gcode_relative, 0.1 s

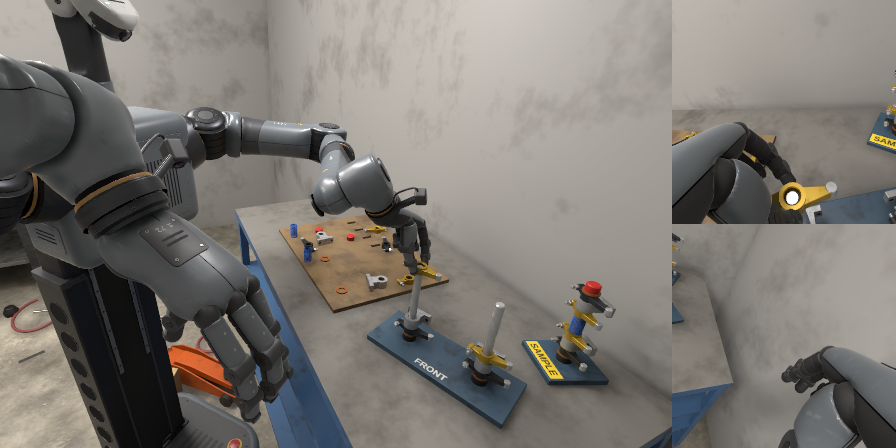R 548 -258 332, 0 0 -100, 100 0 0, 96, tips 17 -13 122, 29 106 123, 6 107 125, -18 107 121. L 629 191 200, 33 -11 -94, -9 -99 8, 10, tips 16 -28 123, 25 -65 125, 6 -45 63, -14 -43 56. Base. Camera 743 -440 586, -38 81 -44, 90 44 3

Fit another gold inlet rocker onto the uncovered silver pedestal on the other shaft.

T2 G91 G1 X0.0 Y-0.1 Z-10.0 A0.0 B0.0 C0.0 S0.0
